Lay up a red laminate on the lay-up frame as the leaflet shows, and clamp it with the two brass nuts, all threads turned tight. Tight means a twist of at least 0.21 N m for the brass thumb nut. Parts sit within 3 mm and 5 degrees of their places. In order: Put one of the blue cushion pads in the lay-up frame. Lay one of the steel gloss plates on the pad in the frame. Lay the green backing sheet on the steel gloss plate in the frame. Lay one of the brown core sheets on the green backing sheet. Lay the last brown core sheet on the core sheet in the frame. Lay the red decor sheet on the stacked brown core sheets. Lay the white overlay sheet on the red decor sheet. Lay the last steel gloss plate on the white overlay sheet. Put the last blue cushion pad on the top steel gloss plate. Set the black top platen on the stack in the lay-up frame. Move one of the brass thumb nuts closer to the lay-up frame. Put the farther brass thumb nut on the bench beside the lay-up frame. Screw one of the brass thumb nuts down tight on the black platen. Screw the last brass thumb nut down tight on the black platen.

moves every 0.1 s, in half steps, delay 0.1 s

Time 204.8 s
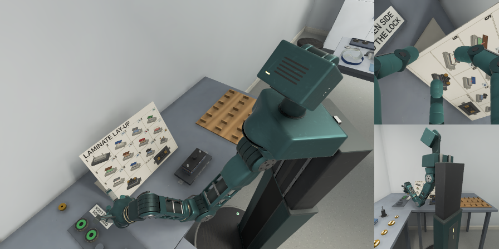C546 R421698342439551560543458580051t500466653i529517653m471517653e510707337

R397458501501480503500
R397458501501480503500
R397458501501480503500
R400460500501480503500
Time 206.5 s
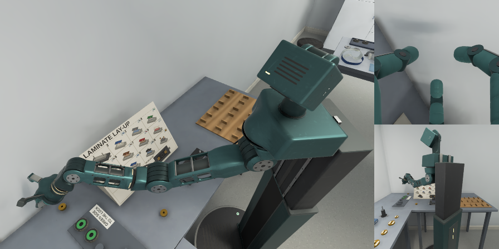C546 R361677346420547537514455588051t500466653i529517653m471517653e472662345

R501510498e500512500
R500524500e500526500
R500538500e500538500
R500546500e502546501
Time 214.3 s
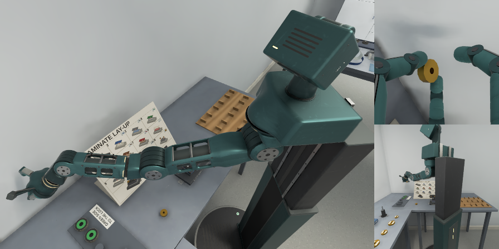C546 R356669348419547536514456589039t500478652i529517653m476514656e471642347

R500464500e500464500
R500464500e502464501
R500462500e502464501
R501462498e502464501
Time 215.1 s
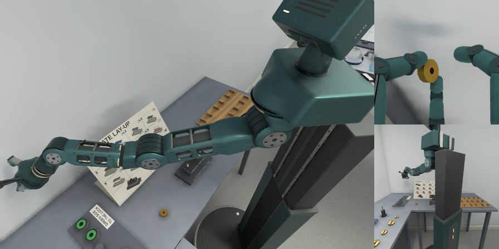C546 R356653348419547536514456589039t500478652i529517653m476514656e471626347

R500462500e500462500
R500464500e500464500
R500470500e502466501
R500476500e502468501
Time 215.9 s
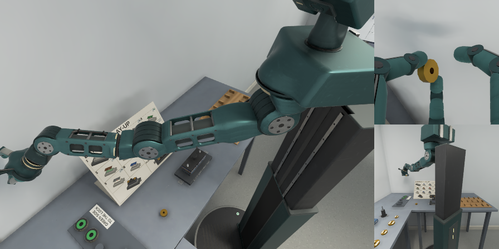C546 R356643348419547536514456589039t500478652i529517653m476514656e471613347

hold
hold
B499500500
B492500500
R501498498 B480500500
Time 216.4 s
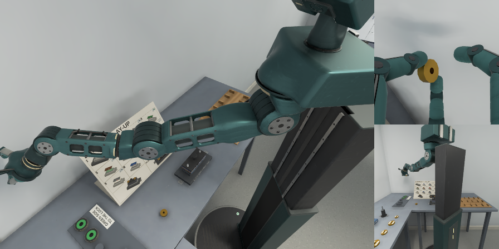C546 R356643347419547536514456589039t500478652i529517653m476514656e471614347

B465500495
B453501488
B444502487
B438502488
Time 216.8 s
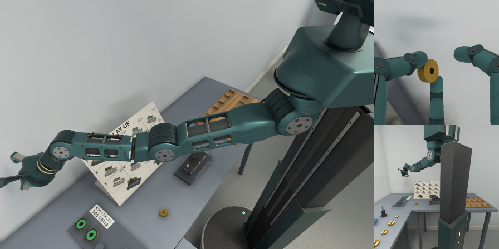C546 R370644345419547535513456589039t500478652i529517653m476514656e483613346

B435502490
R498500499500498500500 B438503493
B444503494
B454503497
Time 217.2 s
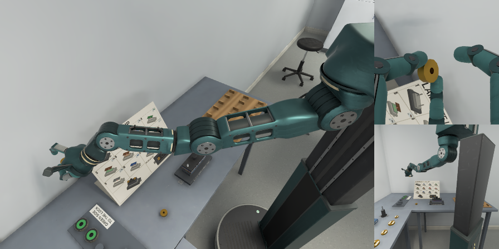C546 R398642352419546536514456589039t500478652i529517653m475514656e509613350

B466502500
B479502501
hold
hold
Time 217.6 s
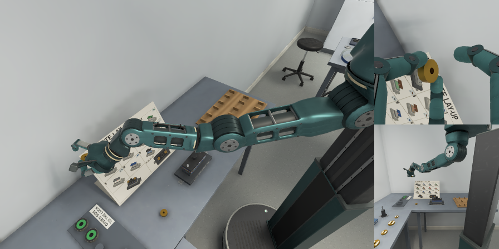C546 R411642354419546536514456589039t500478652i529517653m475514656e524614353

hold
hold
hold
hold
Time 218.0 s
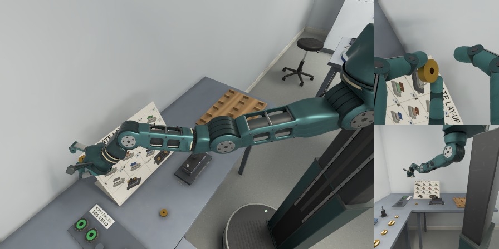C546 R409643353419547536514456589039t500478652i529517653m475514656e524613353

R506496501
hold
hold
hold
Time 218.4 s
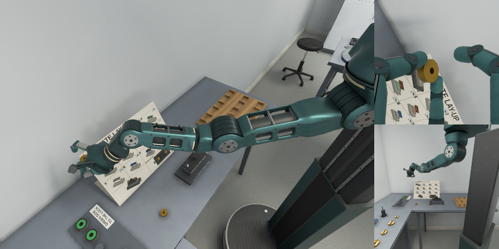C546 R410643353419547536514456589039t500478652i529517653m475514656e525614352

R514514499 B500500500
R535528500
R556548501500502500500
R566558503
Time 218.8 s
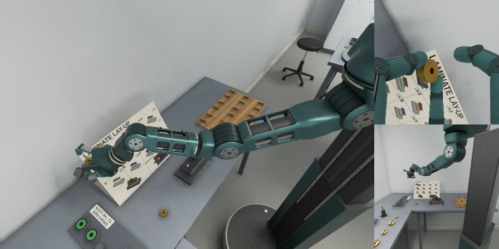C546 R414647353419547536514456589039t500478652i529517653m475514656e527621353

R574570501500502500500
R574570501
R574570501500504500500
R574570501
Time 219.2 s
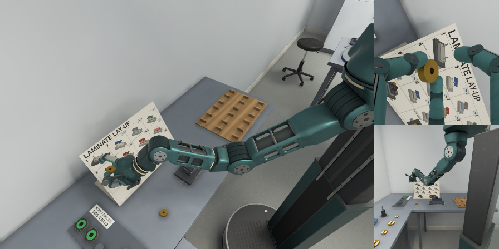C546 R429661353420547537515456589039t500478652i529517653m475514656e540643353

R574568501
R576570502502502501500
R573570502502504501500
R574572501
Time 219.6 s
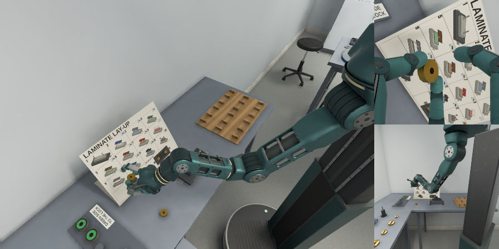C546 R445676354420547538517456588039t500478652i529517653m475514656e555658353

R573570502500502500500
R576570502500502500500
R574568501500502500500
R574570501500502500500
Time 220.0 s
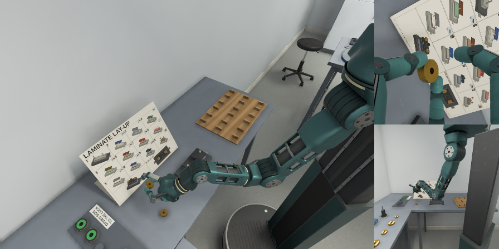C546 R461691354421547540518456588039t500478652i529517653m475514656e572668354

R573572502500504500500
R573572502
R572572501
R570576500501502498500
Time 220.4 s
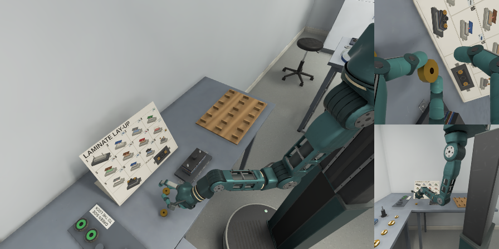C546 R476706354422547541520456588039t500478652i529517653m475514656e588674355

R561580500
R547582500500502500500
R529570501
R513552501
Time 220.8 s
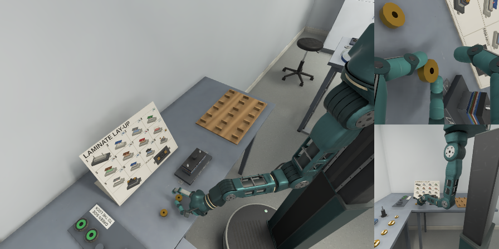C546 R488722355423547542521456587039t500478652i529517653m475514656e600676357

R503528499
hold
hold
hold
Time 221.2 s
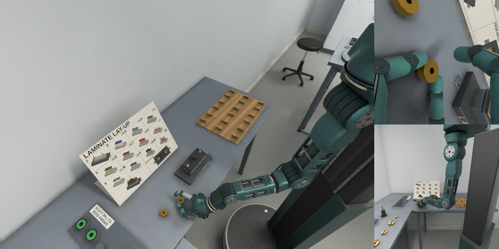C546 R489727355422547542521456587039t500478652i529517653m475514656e600676357

Rt500499500m503498499
Rt500500499m501500500
Rt500499500i501501500m499500500
Rt500499500i502501500m498501500
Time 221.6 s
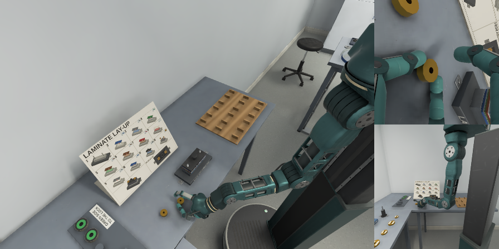C546 R489727354422547542521456587041t500476652i529517653m475514656e600676357

Ri503502500m498501500
R502496501t500498500i503502500m497502500
R502480501498502499500t500491500i507504500m492505498
R500464500498502496500t500491500i504503499m494504497
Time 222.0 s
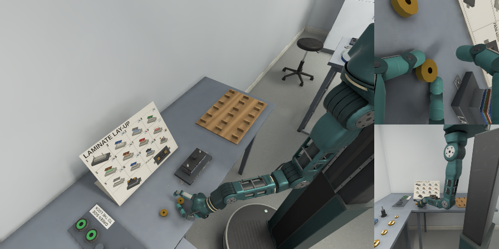C546 R489727355423547542521456587046t500474652i532519653m472516656e600676357

R498466499491504488500t500493501i502501500m497502498
R497480501484508481500i498499500m500500499
R497486501478512475500t500498500i497498500m501499499
R496486502475514471500t500499500i496498500
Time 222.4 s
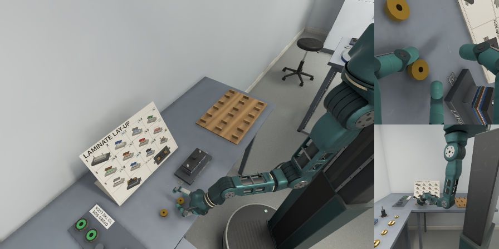C546 R489721354429558541520461590057t500466653i535520653m468518653e599676357

R497486501475512471500i497498500
R497488501475512471500
R499488502476512469500
R496486502476514469500
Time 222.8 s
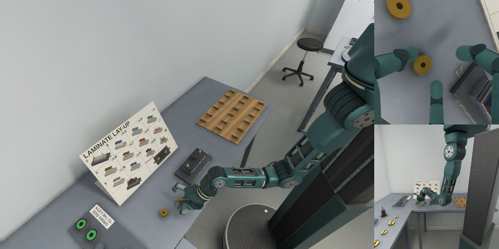C546 R489719354447578534522473594055t500465653i531518653m469518653e590674356

R496486502475514471500
R498488503475512471500
R497492505475512471500
R497498505475512471500
